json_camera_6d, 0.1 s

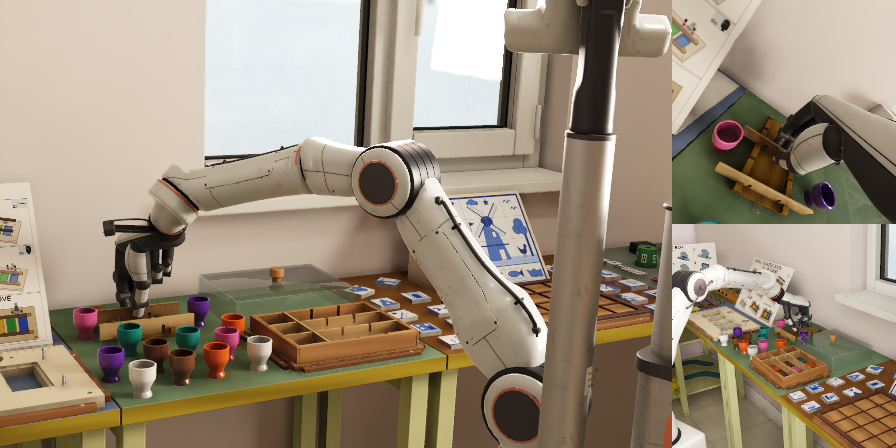R -362 148 1846, -11 94 34, -48 -35 81, 7, tips 22 53 177, 33 81 178, 9 80 178, -14 57 94, -31 56 84. Base. Camera 1382, 4 -97 -22
{"arm": {"position": [-0.362, 0.148, 1.846], "rotation": [-0.872, 0.075, -0.483, -0.477, -0.347, 0.808], "gripper": 0.007, "thumb": [0.022, 0.053, 0.177], "index": [0.033, 0.081, 0.178], "middle": [0.009, 0.080, 0.178], "ring": [-0.014, 0.057, 0.094], "little": [-0.031, 0.056, 0.084]}, "base": [0.000, 0.000, 0.000]}

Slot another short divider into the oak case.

{"arm": {"position": [-0.362, 0.150, 1.847], "rotation": [-0.872, 0.074, -0.483, -0.477, -0.347, 0.808], "gripper": 0.000, "thumb": [0.022, 0.058, 0.177], "index": [0.033, 0.075, 0.178], "middle": [0.009, 0.074, 0.178], "ring": [-0.014, 0.057, 0.093], "little": [-0.031, 0.056, 0.084]}, "base": [0.000, 0.000, 0.000]}
